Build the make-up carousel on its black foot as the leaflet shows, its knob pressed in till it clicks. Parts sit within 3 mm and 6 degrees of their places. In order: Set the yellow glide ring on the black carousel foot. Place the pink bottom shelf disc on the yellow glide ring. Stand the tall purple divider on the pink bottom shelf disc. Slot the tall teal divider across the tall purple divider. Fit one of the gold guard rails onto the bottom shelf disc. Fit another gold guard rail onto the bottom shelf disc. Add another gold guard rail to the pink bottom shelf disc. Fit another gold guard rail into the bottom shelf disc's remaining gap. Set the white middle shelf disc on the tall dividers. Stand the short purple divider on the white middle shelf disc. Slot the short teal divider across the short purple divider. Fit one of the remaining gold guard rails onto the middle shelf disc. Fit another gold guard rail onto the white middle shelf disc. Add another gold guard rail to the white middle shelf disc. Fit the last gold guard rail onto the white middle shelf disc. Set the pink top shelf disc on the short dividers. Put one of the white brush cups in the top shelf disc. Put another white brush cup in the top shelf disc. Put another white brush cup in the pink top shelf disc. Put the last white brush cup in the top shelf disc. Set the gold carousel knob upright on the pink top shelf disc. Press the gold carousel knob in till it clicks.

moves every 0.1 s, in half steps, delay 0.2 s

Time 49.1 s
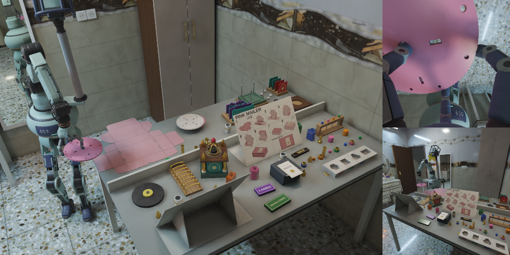C533 R326776619495600500400495497103t500434646i549526647m450526647e288659672

B566480567
B567480568
B567480569
B569480571
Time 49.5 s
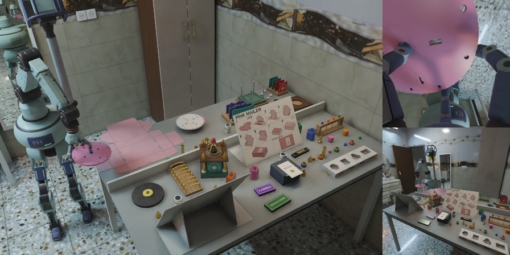C533 R341776606495600499403495476103t500434646i549526647m450526647e293659650

B569480569
B568480568
B565481566
B564481565
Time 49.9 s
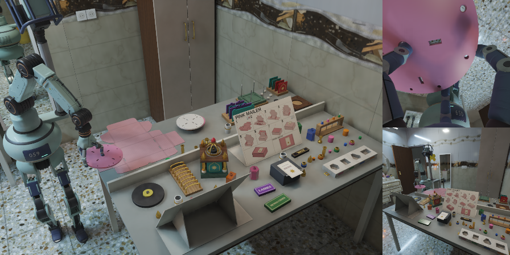C533 R360776596495600498410495456103t500434646i549526647m450526647e304659629

B561482562
B558482559
B555483556
B550485552
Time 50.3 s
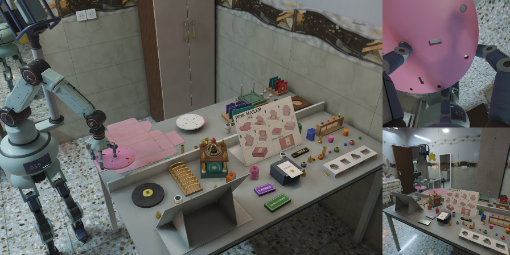C533 R379776590496600497421495439103t500434646i549526647m450526647e317659612

B545486547
B541487541
B536488537
B530490531
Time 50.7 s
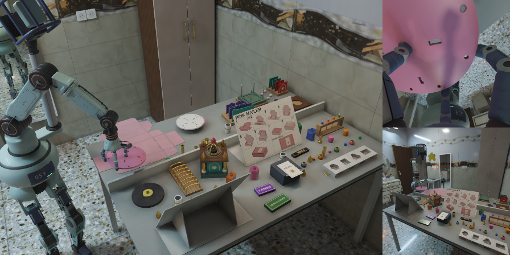C533 R395776588496600497431495427103t500434646i549526647m450526647e330659600

B525491525
B518493519
B513496513
B506498506
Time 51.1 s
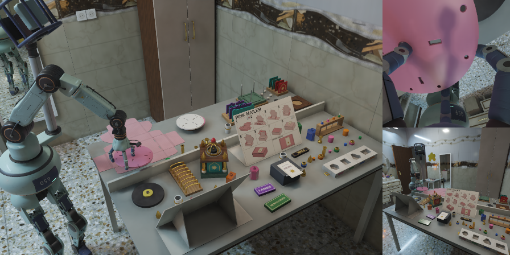C533 R404776588496600496439495421103t500434646i549526647m450526647e339659594

hold
hold
hold
hold
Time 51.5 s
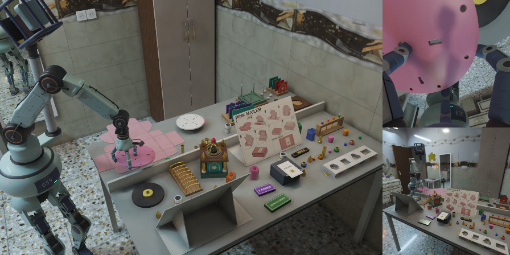C533 R407776589496600496441495419103t500434646i549526647m450526647e341659592

hold
R514508503504500497500
R530518508505500496500
R543524508507500495500
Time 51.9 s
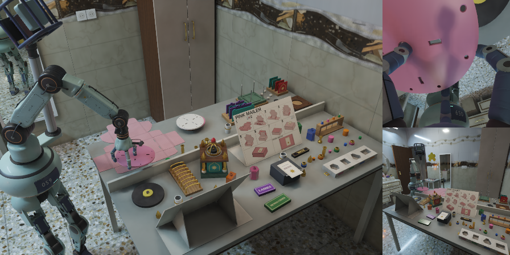C533 R407776589497600496441495419103t500434646i549526647m450526647e341659592

R545526509508500493500
R542524507508500493500
R537522507506500494500
R530518508506500494500
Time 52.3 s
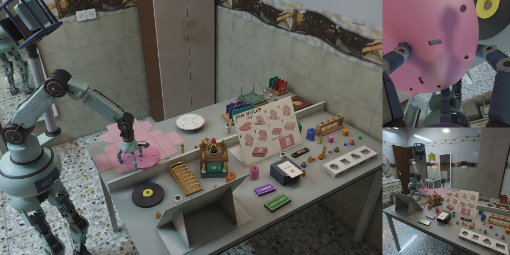C533 R415781591499600500441500419103t500434646i549526647m450526647e347664592

R524512506
R512506502
hold
hold
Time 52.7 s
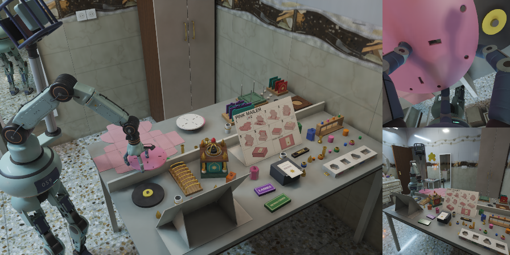C533 R422785592502600504441504419103t500434646i549526647m450526647e352670592

hold
hold
R500500470504500497500
R500502443
R498506421504500497500
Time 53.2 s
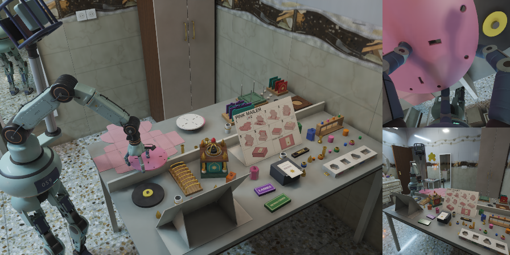C533 R423786593503600504441505419103t500434646i549526647m450526647e352670592

R499508415
R499506412502500497500
R500504413502500497500
R500506410504500497500
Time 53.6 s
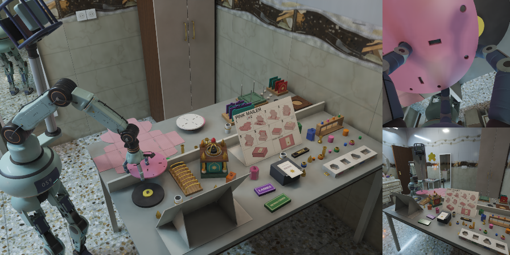C533 R423787577504600506441507419103t500434646i549526647m450526647e352672583

R499512412504500497500
R499530428
R500550447
R501558473501500498500
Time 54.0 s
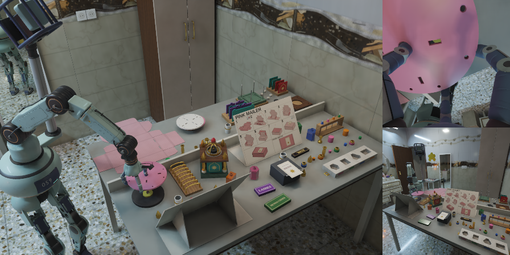C533 R423789558505600508441509420103t500434646i549526647m450526647e352676573

R499554493
R500544500
R499532502
R500514500
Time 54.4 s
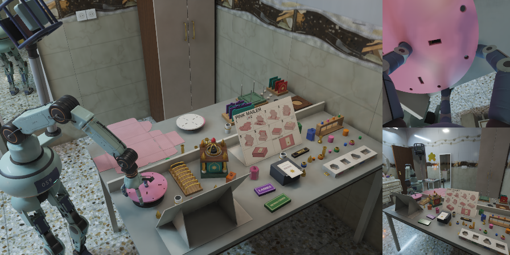C533 R423801550505600508441510420103t500434646i549526647m450526647e356685568

hold
hold
hold
hold
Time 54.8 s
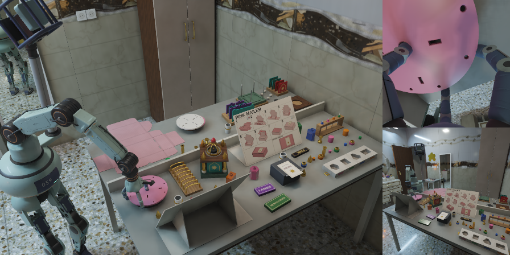C533 R423806550505600508441510420103t500434646i549526647m450526647e357688568

hold
R499500502
R500502500
R500504500
R500506500
R500506500
R500504500
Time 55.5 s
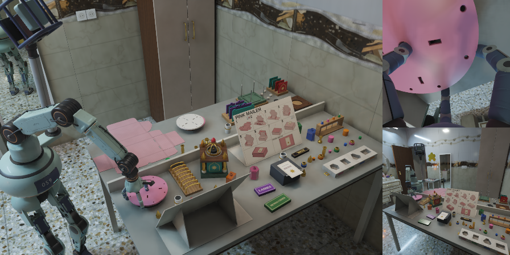C533 R423806550505600508441510420103t500434646i549526647m450526647e357688568

R500502500
hold
R500498500
hold
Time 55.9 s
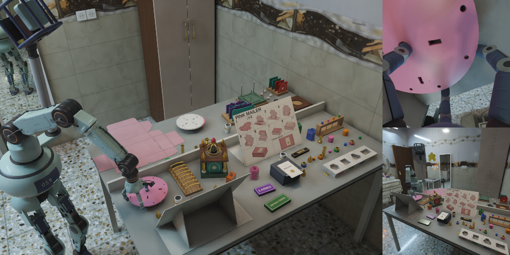C533 R423807550506600508441510420103t500434646i549526647m450526647e358689568

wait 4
R499498502t500530499i485481497m517481497
Rt500525500i489486498m512486498
Rt500521500i492489499m509489499
Rt500518501i494492500m506492500
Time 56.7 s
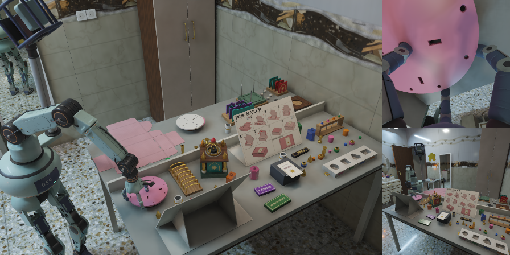C533 R423807551506600508441510420103t500434646i549526647m450527647e358689568

Rt500515501i495494500m505494500
Rt500514501i496495500m504495500
R500500500500500500500t500510501i498496500m503496500
Rt500503500i499498500m501498500
Rt500498500i501500500m499500500
